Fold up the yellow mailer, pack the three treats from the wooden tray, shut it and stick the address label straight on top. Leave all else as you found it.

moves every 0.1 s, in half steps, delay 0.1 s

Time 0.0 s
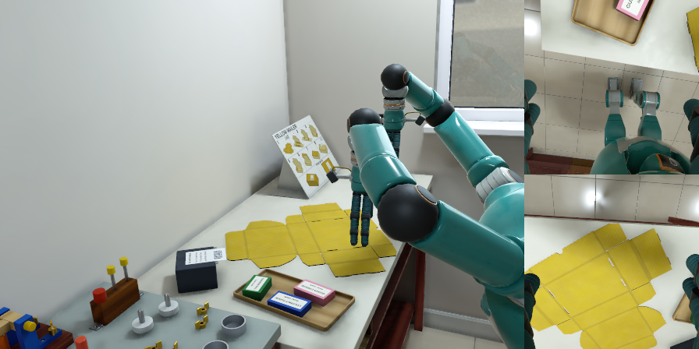C518 R587600572501600500466500406126t500425646i512574647m488574647e635578618 L551616496500600500535500594126t500575645i512426647m488426647e553578423

hold
R500496500 L500496500
R502486500e500488500 L502486500e488506505
R502474500e504474498 L502474500e481504510
R500462498500500502500e506462498 L500464500e485492509
R500454498e503456494 L500454500500500502500e489482511
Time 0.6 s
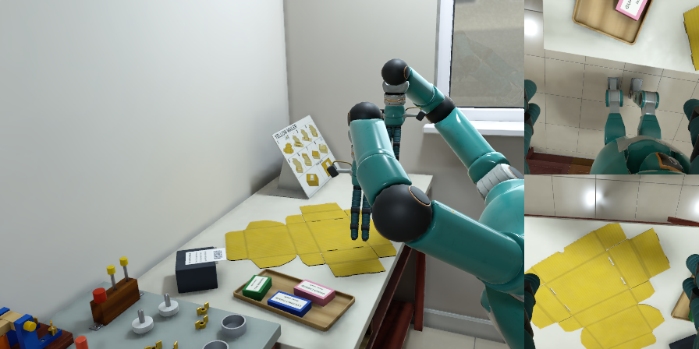C518 R588596572500600500466500406126t500425646i512574647m488574647e635575618 L552612495500600500535500594126t500575645i512426647m488426647e551578424

R502444500e503452492 L502442500e493476513
R502450500e503454494 L502448500e495474510
R502452500e505454494 L502454500e499468508
R502456500e506456496 L500458500e500466504
R502454500e508454495 L500454500e502466504
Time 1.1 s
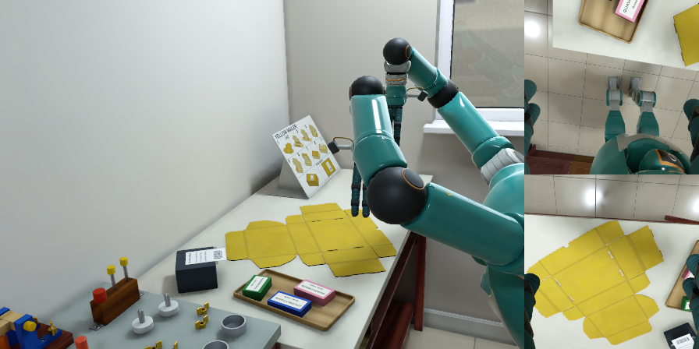C518 R588582572500600500466500406126t500425646i512574647m488574647e636563616 L552598495499600501535500594126t500575645i512426647m488426647e550572427

R502458500502500502500e506456496 L502456500e504464504
R502458500e506458496 L502458498e504464502
R502458500e506458496 L500458498500500502500e506462501
R500456500e506456496 L500456500e508460501
R500456500e506456496 L502456500e510458501
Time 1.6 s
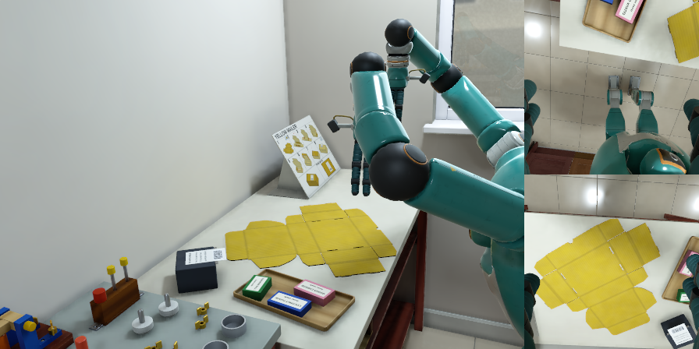C518 R589570572499600501466500406126t500425646i512574647m488574647e638551615 L552586495498600501535500594126t500575645i512426647m488426647e551562428

R502454500e509454493 L502454500e512456501
R502456500e509456493 L500456500e514458501
R500458500e507458491 L500460500e516462501
R496466502e509462491 L498468500e518464501
R494482502498500498500e509468491 L496482500498500498500e518472501
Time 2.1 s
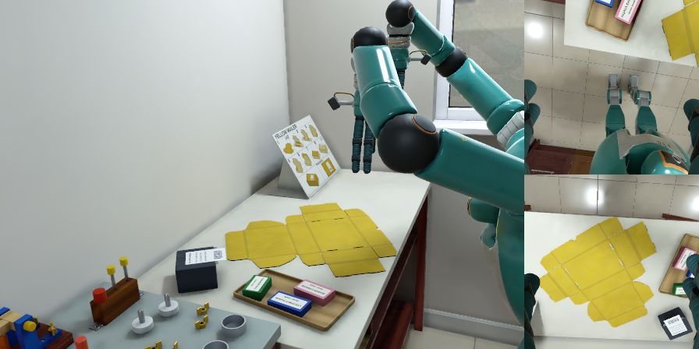C518 R589558572499600501466500406126t500425646i512574647m488574647e640539613 L552574495498600501535499594126t500575645i512426647m488426647e554550428

R492498503498500496500e503484494 L492498503498500496500e508492505
R492504503 L494506502e499506506
hold
L500496500
hold
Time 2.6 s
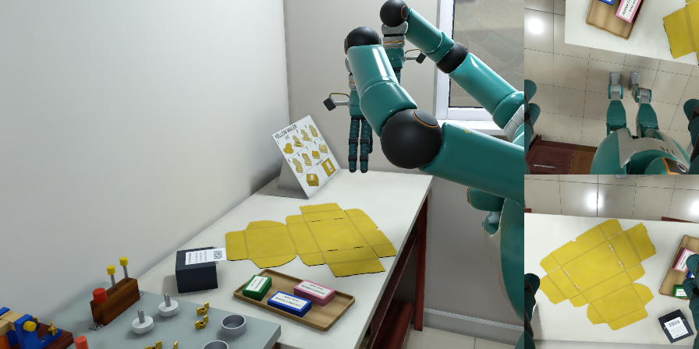C518 R587559572501600500466500406126t500425646i512574647m488574647e640536612 L551574496501600500535500594126t500575645i512426647m488426647e556549429

hold
hold
B501497501
B502492502
B503488504
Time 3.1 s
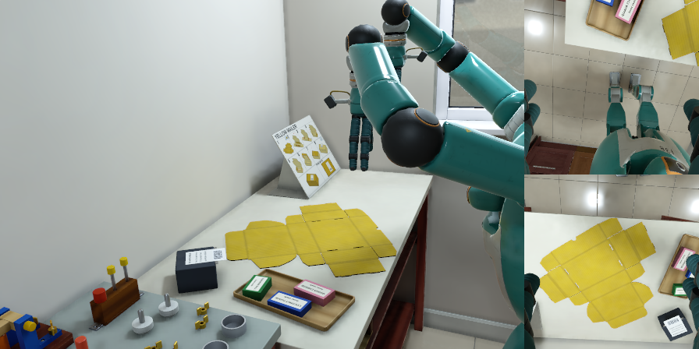C518 R587558572501600500466500406126t500425646i512574647m488574647e641535612 L551573496500600500535500594126t500575645i512426647m488426647e556548429

B505484505
B506481506
B507477507
B508474508
B508471509
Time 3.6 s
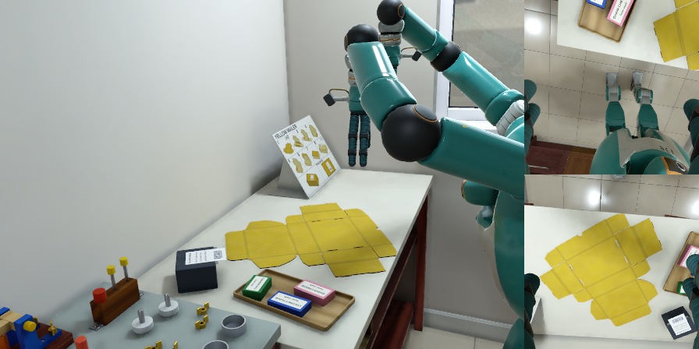C518 R586558581501600500468500405126t500425646i512574647m488574647e639535621 L552573504500600500532500595126t500575645i512426647m488426647e558548437

B509468510
B510466511
B511464511
B511463511
B511462512
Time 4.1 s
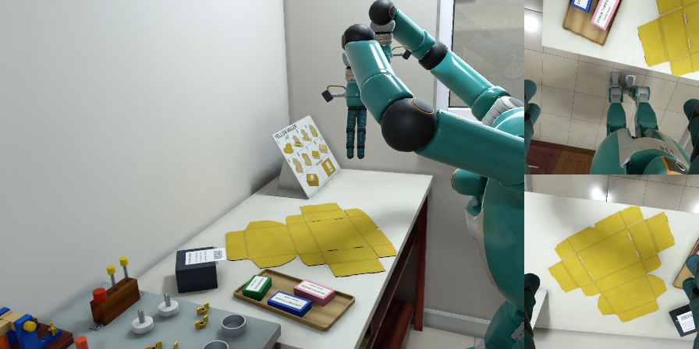C518 R584558597500600500472500404126t500425646i512574647m488574647e635535638 L552573519500600500529500596126t500575645i512426647m488426647e561548451

B511462513
B512462512
B512462512
B511463512
B511464512
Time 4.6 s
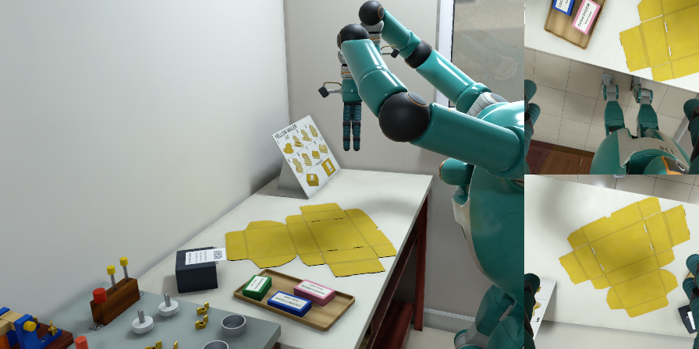C518 R580558615500600500476500403126t500425646i512574647m488574647e629535658 L552573535500600500524500597126t500575645i512426647m488426647e564548468

B510465510
B509467510
B509470509
B508473509
B507476508
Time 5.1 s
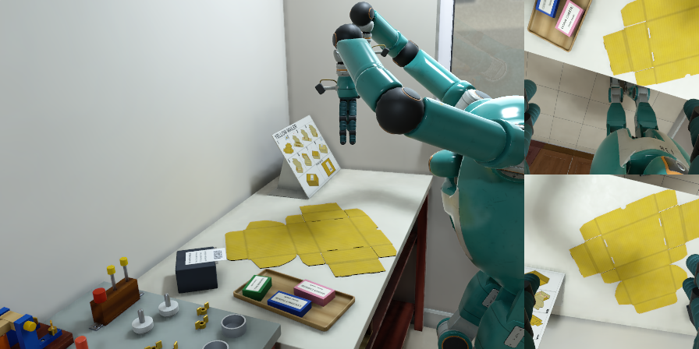C518 R576558631500600500480500402126t500425646i512574647m488574647e624535676 L552573550500600500521500598126t500575645i512426647m488426647e566548483

R500500498 B506479507
B505483505
B504487504
B503491503
B501495501
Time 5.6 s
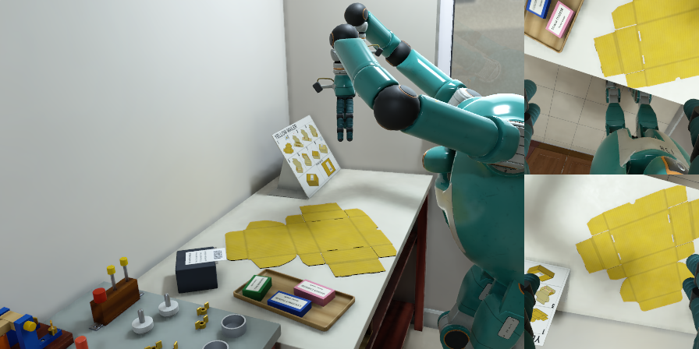C518 R574558639500600500482500402126t500425646i512574647m488574647e620535686 L551573557500600500519500598126t500575645i512426647m488426647e567548492

hold
hold
hold
hold
hold
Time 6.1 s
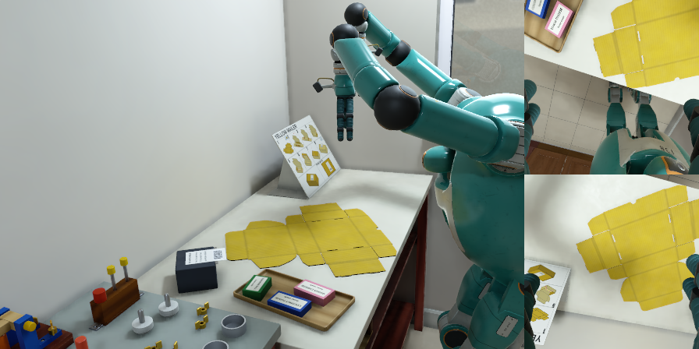C518 R574558639500600500482500402126t500425646i512574647m488574647e620535687 L551573558500600500519500598126t500575645i512426647m488426647e567548493

hold
hold
hold
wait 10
L502504504502500498500
L507508509504502496500
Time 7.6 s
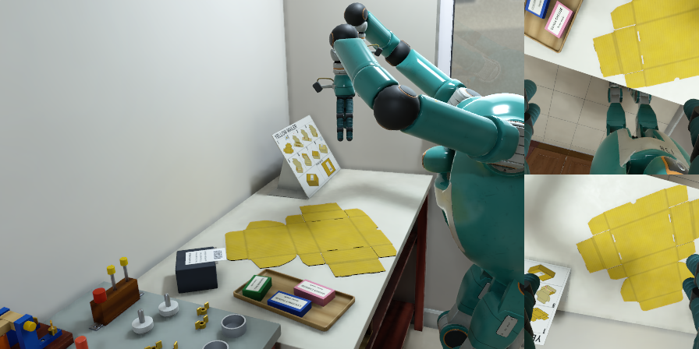C518 R574558639500600500482500402126t500425646i512574647m488574647e620535687 L551573558500600500518500598126t500575645i512426647m488426647e567548493

L513514515505502492500e500502498
L520518522509502487500e501502494
L526522528513502483500e500504496
L533524533516500479500e498508496
L541528539518500474500e498510494
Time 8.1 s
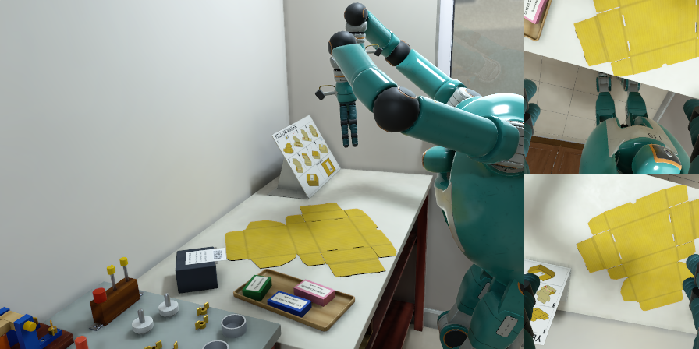C518 R574558639500600500482500402126t500425646i512574647m488574647e620535687 L557578564512599508520490598126t500575645i512426647m488426647e567549492

L548528544519498468500e498510494
L554526548521494464500e498512494
L558520551523490460500e497514492
L563514555524486454500e499512490
L561510557524482448500e497516490
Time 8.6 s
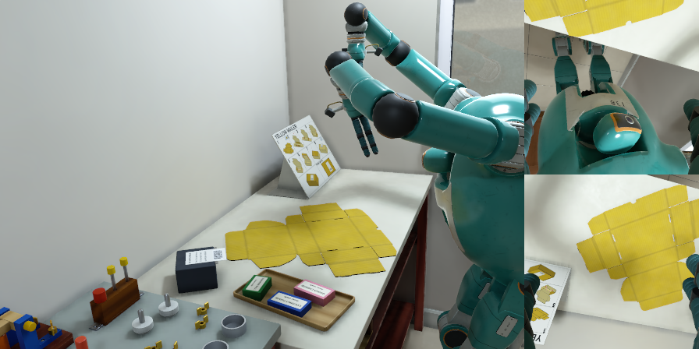C518 R574558639500600500482500402126t500425646i512574647m488574647e620535687 L572584577541587527507467594126t500575645i512426647m488426647e566552491

L555500560523476444500e497520488
L545494560521468440500e497520490
L533486561519460436500e501518484
L517486563515454435500e499520486
L497488564508448431500e497522488
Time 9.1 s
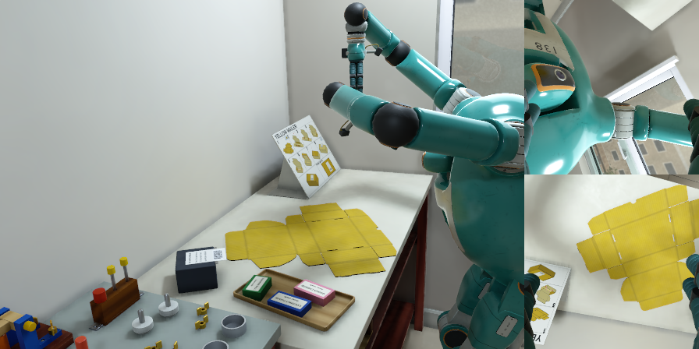C518 R574558639500600500482500402126t500425646i512574647m488574647e620535687 L585581593566549557460459582126t500575645i512426647m488426647e565556488

L473494564504442429500e497522492
L451504562498438430500e498518494
L431518562492434430500e496516500
L413538559484432433500e493516509
L402552554479432436500e492512519
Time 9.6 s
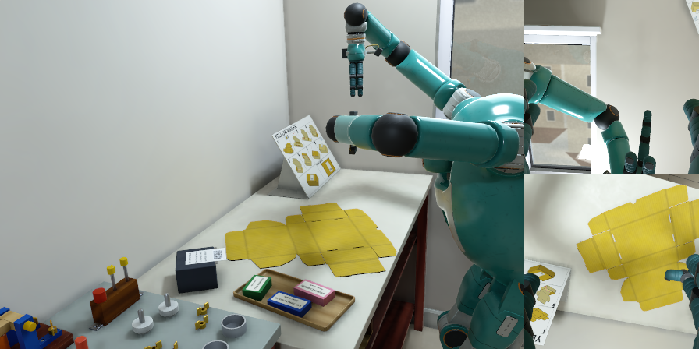C518 R574558639500600500482500402126t500425646i512574647m488574647e620535687 L573582611543513589410505543126t500575645i512426647m488426647e564561487

L398570551475432440500e488508529
L399584544469432444500e487504539
L407592538464436449500
L418596527460440453500
L431600518456442455500e487494563
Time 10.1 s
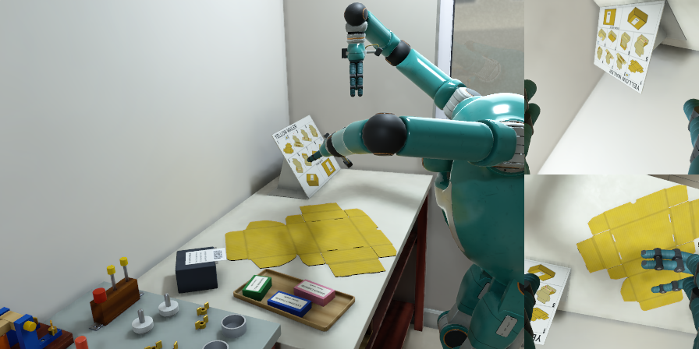C518 R574558639500600500482500402126t500425646i512574647m488574647e620535687 L546604623496530595420556478126t500575645i512426647m488426647e561563496

L448598506454446460500e489492565
L465596495453452464500e493492565
L478586482453454468500e497492562
L492576473453458470500e501490558
L501570464453462472500e502492554
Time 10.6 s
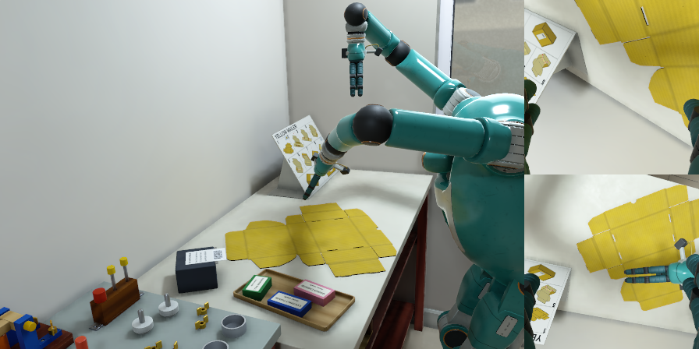C518 R574558639500600500482500402126t500425646i512574647m488574647e620535687 L535631621475572565463555425126t500575645i512426647m488426647e559561512

L509556459456468476500e504494550
L513544459458472477500
L517536458462474481500
L519528460466478483500
L519520462471482484500
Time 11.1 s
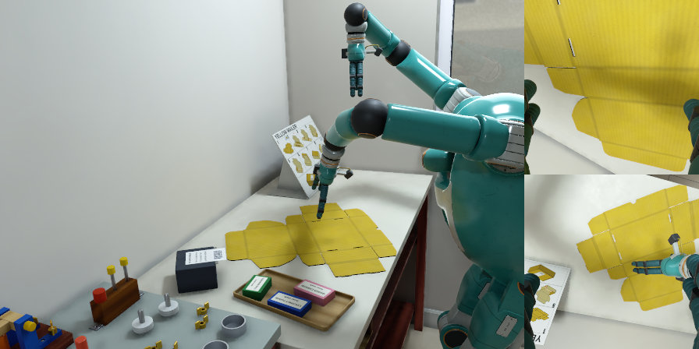C518 R574558639500600500482500402126t500425646i512574647m488574647e620535687 L539644609480595526496526403126t500575645i512426647m488426647e560560525

L519512468473484486500
L520508472477488488500
L516506479481490492500
L513504483485492493500
L509500489490494495500
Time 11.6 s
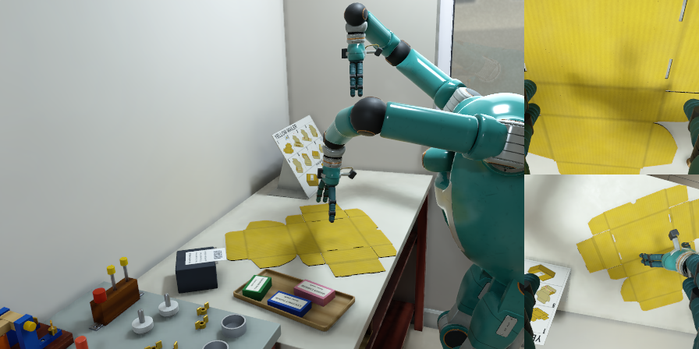C518 R574558639500600500482500402126t500425646i512574647m488574647e620535687 L544647601489599503509504401126t500575645i512426647m488426647e561559530

L505500494
L502500498498500498500
hold
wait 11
R498502500
R492512501500506502500
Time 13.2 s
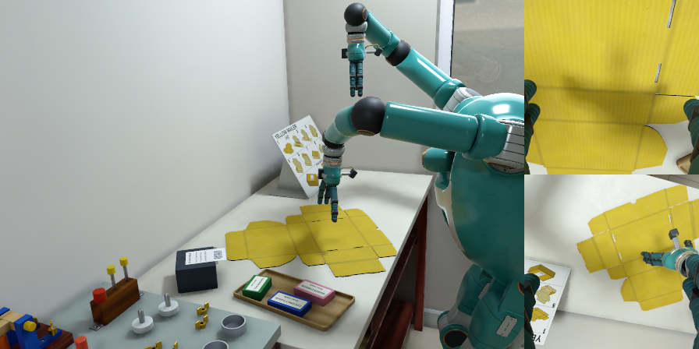C518 R574558639500600500482500402126t500425646i512574647m488574647e620535687 L545647600491600499511500401126t500575645i512426647m488426647e561560532

R482528503502516504500
R470550506504528506500
R459574511505538508500e497516510
R451596516505546510500e499520514
R450614520505552514500e499526516 L500500500
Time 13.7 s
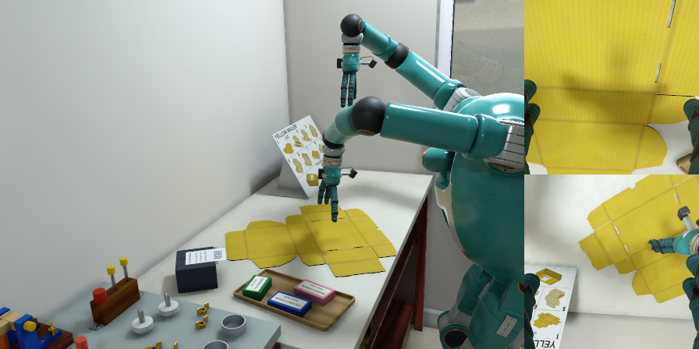C518 R568568641497600503464501407126t500425646i512574647m488574647e619538688 L545647599491600499511500401126t500575645i512426647m488426647e561560532

R452630524503554516500e499530518
R460640527501554518500e502532520
R472654526499552518500e502538522
R490662523495550516500e506540526
R509654515489546517500e512532523
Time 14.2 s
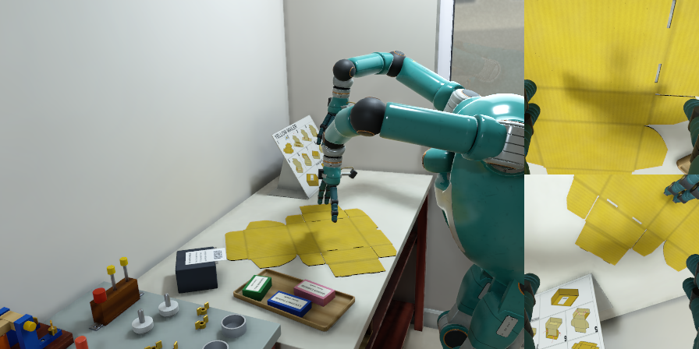C518 R556604647487599510424496435126t500425646i512574647m488574647e619546693 L545648599492600499511500401126t500575645i512426647m488426647e561560532

R531652505483542511500e512532521
R548640494479536508500e512536521
R559622487476532504500e516530521
R568606478474528498500e514530519
R570584474474526496500e513524515
